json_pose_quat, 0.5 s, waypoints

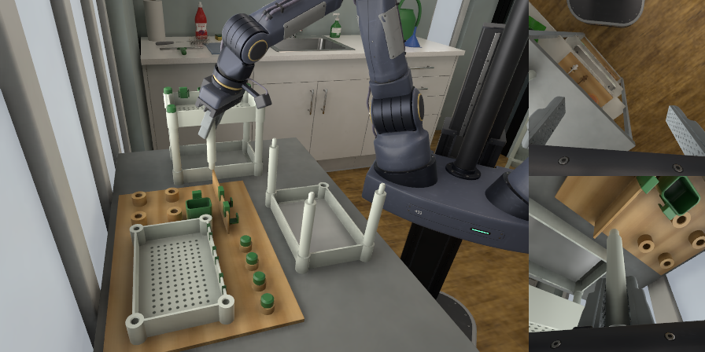R 411 -545 182, 2 -42 -91, 100 5 0, 19. L 366 90 292, 0 0 -100, 0 100 0, 110. Base. Camera 991 -99 506, -76 -39 -52, -48 88 4
{"right": {"position": [0.411, -0.545, 0.182], "rotation": [0.155, 0.674, 0.707, -0.145], "gripper": 0.019}, "left": {"position": [0.366, 0.090, 0.292], "rotation": [0.001, 0.000, -1.000, -0.001], "gripper": 0.110}, "base": [0.000, 0.000, 0.000]}

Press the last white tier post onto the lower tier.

{"right": {"position": [0.304, -0.388, 0.203], "rotation": [0.121, 0.805, 0.553, -0.176], "gripper": 0.000}, "left": {"rotation": [0.000, 0.000, -1.000, 0.000]}}
